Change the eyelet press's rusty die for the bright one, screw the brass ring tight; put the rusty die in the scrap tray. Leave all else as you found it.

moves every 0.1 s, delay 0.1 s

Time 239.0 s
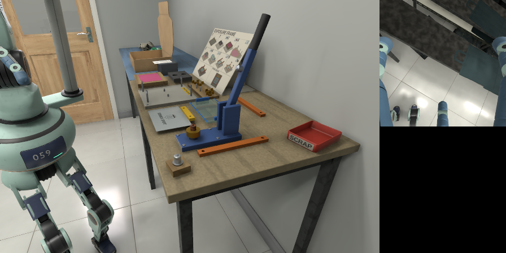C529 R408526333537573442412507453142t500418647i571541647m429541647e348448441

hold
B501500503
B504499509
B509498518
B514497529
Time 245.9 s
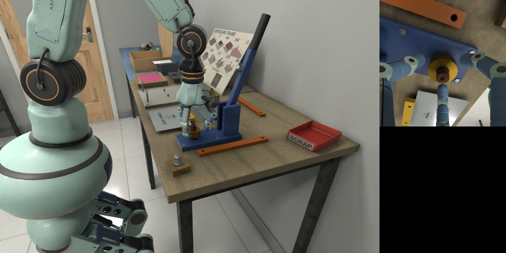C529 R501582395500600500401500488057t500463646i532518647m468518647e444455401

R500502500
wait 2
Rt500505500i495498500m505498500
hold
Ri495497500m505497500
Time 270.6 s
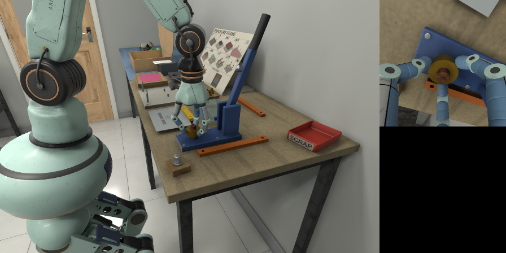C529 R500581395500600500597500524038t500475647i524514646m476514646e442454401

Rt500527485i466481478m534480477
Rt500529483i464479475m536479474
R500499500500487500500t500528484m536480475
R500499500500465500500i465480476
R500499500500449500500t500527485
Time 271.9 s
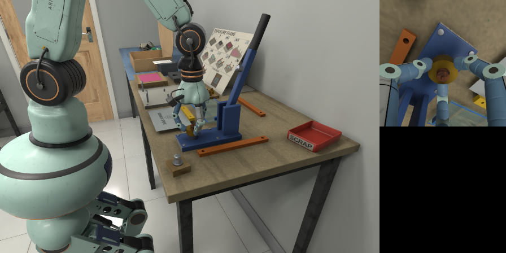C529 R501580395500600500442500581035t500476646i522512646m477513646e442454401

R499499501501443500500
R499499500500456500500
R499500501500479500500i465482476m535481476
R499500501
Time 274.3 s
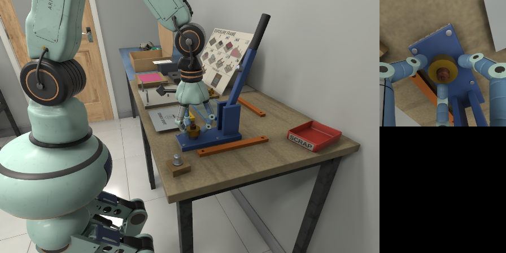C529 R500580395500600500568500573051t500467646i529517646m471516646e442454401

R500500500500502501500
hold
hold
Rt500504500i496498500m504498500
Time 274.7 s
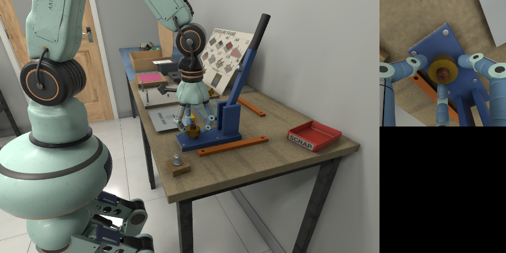C529 R500580395500600500569500572050t500467646i529517646m471516646e442454401

hold
hold
Rt500504500i496498500m504498500
Rt500504500i496498500m499501500
hold
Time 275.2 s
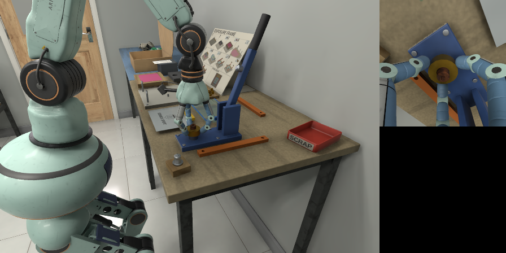C529 R501580395500600500569500572042t500472646i525514646m474515647e442454401

Rt500499500i499499500m502499500
Rt500511496i486491494m517490494
Rt500522490i472483484m530483484
Rt500530484i464479474m537479475
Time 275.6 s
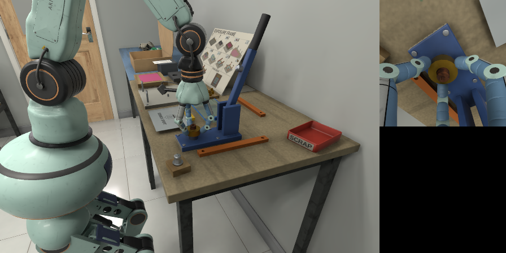C529 R501580396500600500569500572038t500474646i523513646m476514646e442454401

R500500500500496500500t500528485m535480476
R500500500500477499500i467479475
R500500500500458499500i467479476
R500499500500449500500
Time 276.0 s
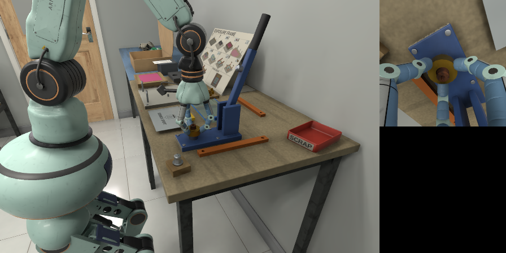C529 R501580396500600500558500582035t500475645i521513646m477514646e442454401

R500499500500447500500
R500499500501447500500
R500499500501447500500
R500499500500446500500
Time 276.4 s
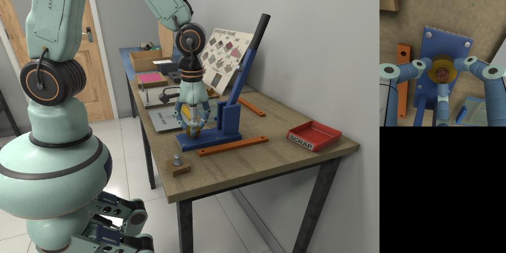C529 R501580396500600500485500599035t500475645i521513646m477514646e442454401

R500499500500447500500
R500499500501447500500i468478476m533479477
R499499500501451500500
R499499501500469500500
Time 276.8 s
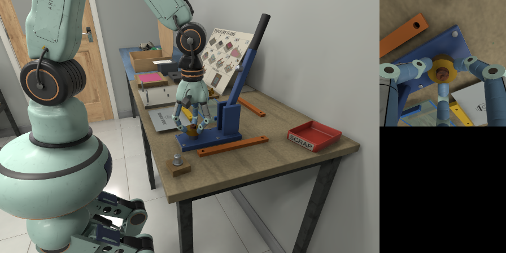C529 R501580395500600500418500557035t500475645i521513646m478514646e442454401

R500499501500488500500
hold
hold
R499495500
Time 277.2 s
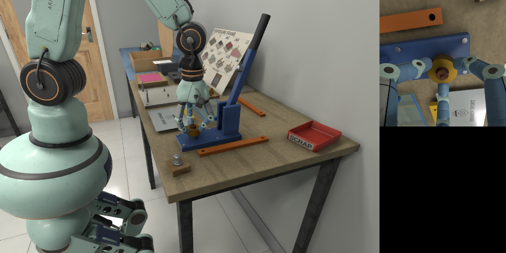C529 R501580395500600500405500532035t500475645i521512646m478514646e442454401

R499488500
R500481500
R499478500
R492477497500502500500
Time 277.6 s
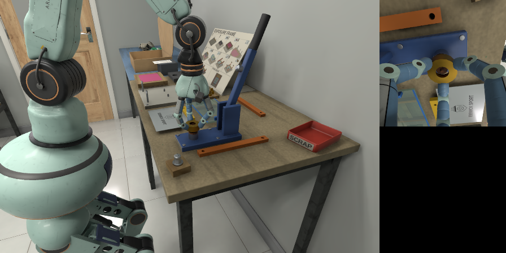C529 R500574395500600500405500533035t500475645i521512646m478514646e436452401

R482479492500505500500i468478476m532478477
R470489487500511500500
R461502483500516500500
R462518484500516500500
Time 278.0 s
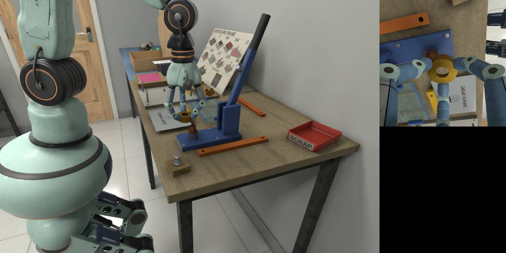C529 R491567391500600500410500543035t500475645i521512646m478514646e423449401

R469530487499514501500
R482533492499508501500
R491532496500504500500
R496528499m531477477
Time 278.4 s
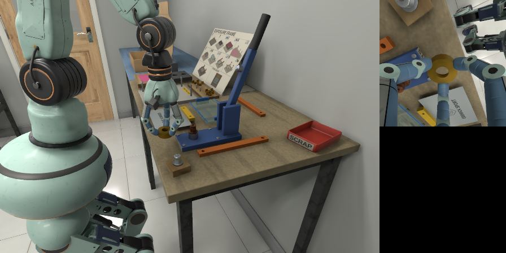C529 R480580386500600500419500558035t500475645i521512646m478514646e429450400

R499522499
R500516500
R500510500
R500504500
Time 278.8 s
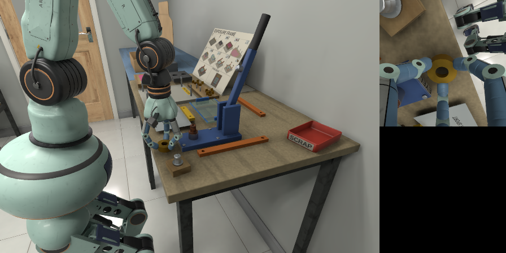C529 R479589386500600500419500559035t500474645i521512645m477513646e436452399

hold
hold
R500501500500501501500t500515494i483487491m517488491
Rt500499500i499500500m501500500
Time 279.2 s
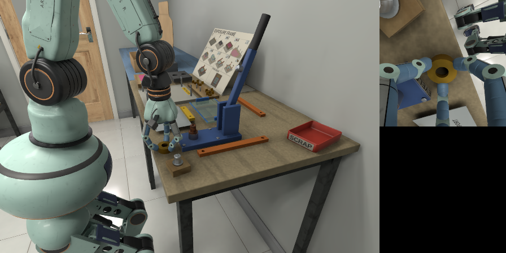C529 R479589386500600500419500559035t500474645i521512645m477513646e436452399

R500500500t500498500i502501500m498501500
R500498500500499500500t500496500i503502500m497502500
R500489500
R500479500500501500500
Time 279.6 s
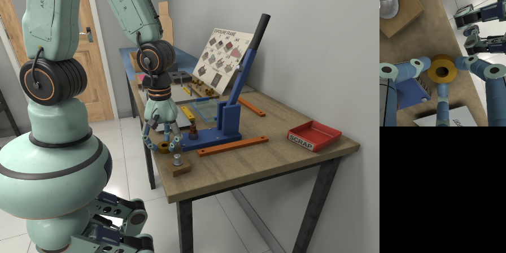C529 R479588386500600500419500559042t500471646i524514646m474515646e434451399

R502470501501509499500i503501500m499501500
R505467502503517498500t500499500i503502500m498501500
R508471503505527498500t500498501
R509477503507534498500i502501501
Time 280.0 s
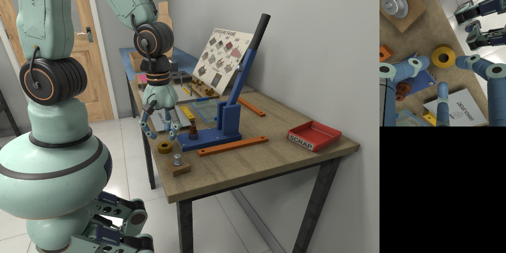C529 R480577386502600502427500568045t500470646i526515646m473516646e424449401

R510483503507536498500m499500501
R511487504508538499500
R510491504509537500500
R510493503509536500500
